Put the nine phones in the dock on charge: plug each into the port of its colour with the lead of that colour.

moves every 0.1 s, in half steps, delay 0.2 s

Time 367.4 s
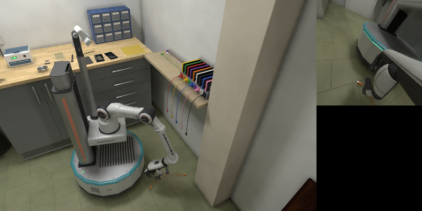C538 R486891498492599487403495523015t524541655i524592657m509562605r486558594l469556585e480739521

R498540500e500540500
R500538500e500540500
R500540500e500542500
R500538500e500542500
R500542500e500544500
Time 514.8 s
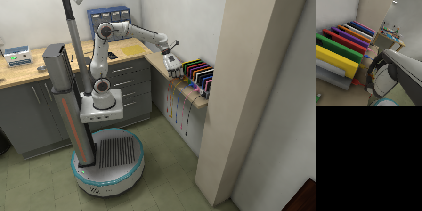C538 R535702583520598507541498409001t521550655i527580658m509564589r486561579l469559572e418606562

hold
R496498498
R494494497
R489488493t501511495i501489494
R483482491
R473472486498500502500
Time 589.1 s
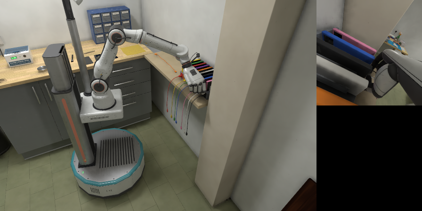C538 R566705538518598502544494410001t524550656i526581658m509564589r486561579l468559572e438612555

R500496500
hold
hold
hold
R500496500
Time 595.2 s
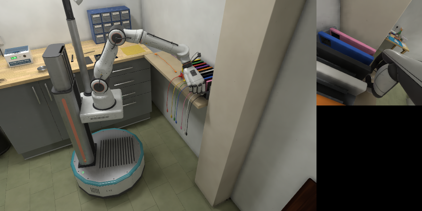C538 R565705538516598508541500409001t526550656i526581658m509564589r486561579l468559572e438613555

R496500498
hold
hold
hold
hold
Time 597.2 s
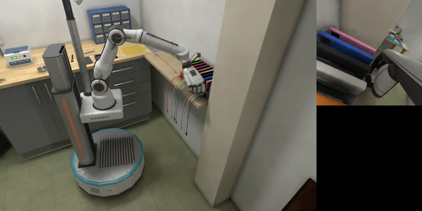C538 R565705538516598508541500409001t526551655i525582658m509564589r486561579l468559572e438612555

hold
R496498498t500513494i502487493
hold
hold
hold
hold
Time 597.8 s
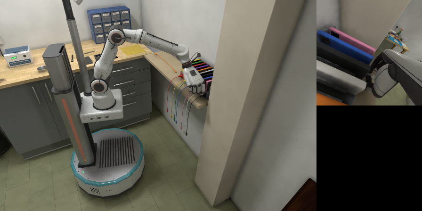C538 R564705538516598508541500409001t525551655i525582658m509564589r486561579l468559572e438612555

hold
hold
hold
hold
hold
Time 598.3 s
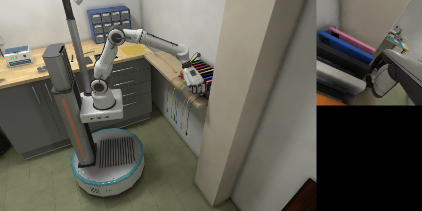C538 R564705538516598508541501409001t524551655i525582658m509564589r486561579l468559572e438612554

R496496498
R494496498500498500500
R492496497498496500500
R490498495498496500500t501512495i503487493
R488496495496496500500
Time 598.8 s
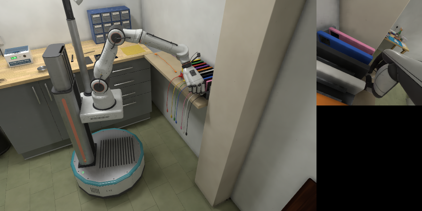C538 R564705538516598508541500409001t524551655i525582658m509564589r486561579l468559572e437612554

R488496495496496500500
R490496495496496500500i502488493
R492498495498496500500
hold
hold
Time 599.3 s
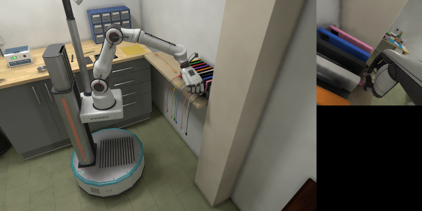C538 R562705537515599505545498411000t524551655i527581658m509564589r486561579l468559572e435611554

hold
hold
hold
hold
hold
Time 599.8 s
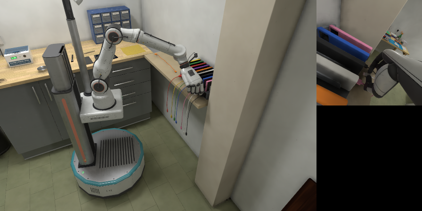C538 R561705537515599505546497411000t524551655i526581658m509564589r486561579l468559572e434611554

hold
R498498500
R502498502498502498500
R508498503498504498500
R513498507498506498500
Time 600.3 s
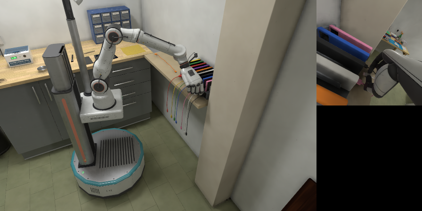C538 R561705537515599505546497411000t524551655i526581658m509564589r486561579l468559572e434611554

R513500507498506498500
R508500505
R504498502
hold
hold
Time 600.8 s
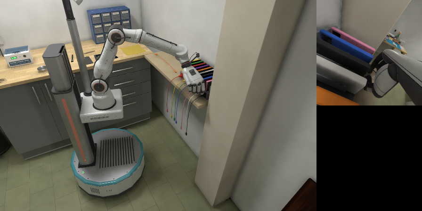C538 R564705538517599503542495409000t524551655i526581658m509564589r486561579l468559572e437612555

R498498500
hold
hold
hold
hold
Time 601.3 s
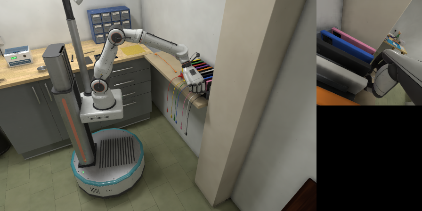C538 R565705538517598503542495409000t524551655i526581658m509564589r486561579l468559572e438612555

R498496500t503511494
R500496500
hold
R500498502
R502498502
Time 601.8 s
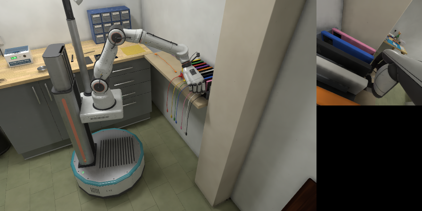C538 R565704538517598503542495410001t525551655i526581658m509564589r486561579l468559572e438612555

hold
hold
R500496500
hold
hold
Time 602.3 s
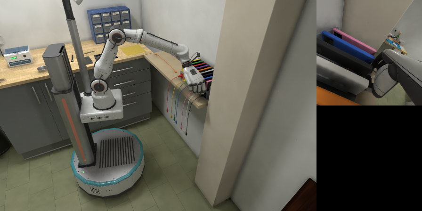C538 R565704539517599503542495409001t525551655i526581658m509564589r486561579l468559572e438612555

hold
hold
R500498500500500498500
hold
R500498502498500498500
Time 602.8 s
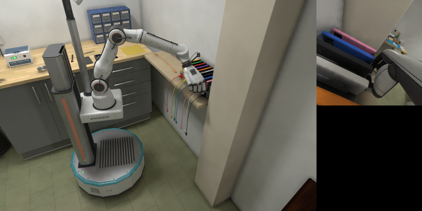C538 R565704539517598503542495409001t525551655i526581658m509564589r486561579l468559572e438612555

R500498502496500498500
R498498502496500498500
hold
hold
R500498500
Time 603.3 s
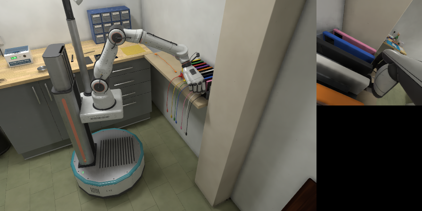C538 R565704539519598500542492410001t525551655i526581658m509564589r486561579l468559572e438612556

hold
hold
R500498500498500500500
R500498500498500498500
R500498500498500498500
R500498500496500498500
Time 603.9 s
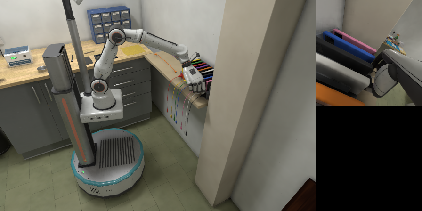C538 R566704539519598500542492410001t525551655i526581658m509564589r486561579l468559572e438612556

hold
R498498500498500498500
hold
hold
R500498500
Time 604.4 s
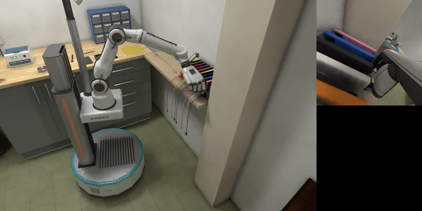C538 R566704539520598497542489410001t525551655i526581658m509564589r486561579l468559572e438612556

hold
hold
R498498500
R496498500
R496498498502500500500
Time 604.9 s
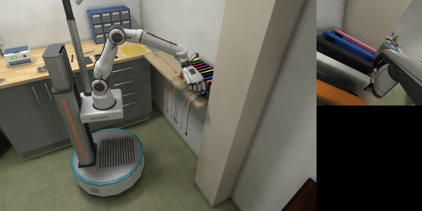C538 R566704538520598497542489410001t524551655i526581658m509564589r486561579l468559572e438612556

R496496496504500502500
R496496496506500503500
R498496498506500503500
R500496498506500503500
hold
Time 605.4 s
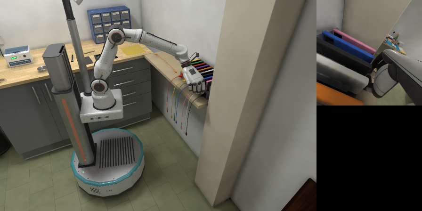C538 R565704538519598501542493410001t525550655i526581658m509564589r486561579l468559572e437612556

hold
R500498500
hold
R502498502
hold
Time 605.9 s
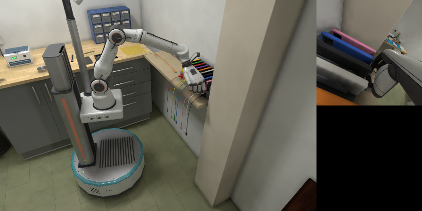C538 R565704538517598503542495409001t525550655i526581658m509564589r486561579l468559572e438612555

hold
hold
hold
hold
R500496500
hold
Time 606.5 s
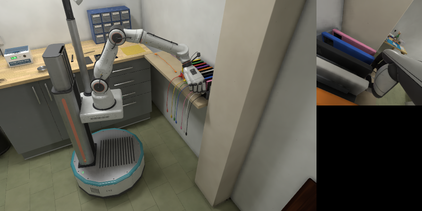C538 R566704538517598503542495409001t525551655i526581658m509564589r486561579l468559572e438613555

hold
R498496500
R498494500
hold
hold
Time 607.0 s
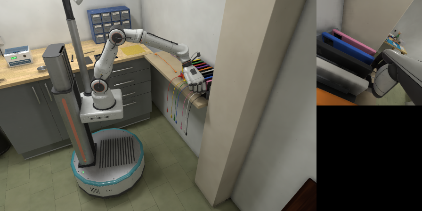C538 R566704538517598503542495409001t525550655i526581658m509564589r486561579l468559572e438612555

hold
Rt501511495i502488492
R496496500
R494496498
R494498497
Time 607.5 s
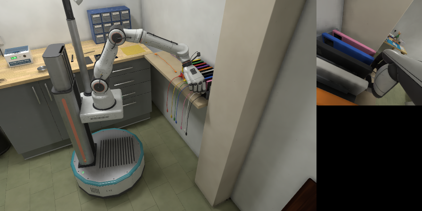C538 R566703538517598503542495409001t525550655i526581658m509564589r486561579l468559572e438612555

R494500497
hold
R496498498
Ri501490495
hold
